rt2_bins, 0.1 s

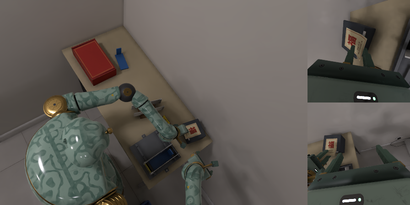R 549 -313 220, 65 -3 -76, -3 -100 1, 100. L 608 -125 101, 68 -15 -71, -70 16 -70, 24. Base. Camera 126 -219 1250, 34 27 -90, 83 -54 14

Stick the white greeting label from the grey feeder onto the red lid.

0 128 128 128 128 128 128 23 128 128 128 128 128 128 254 128 128 128
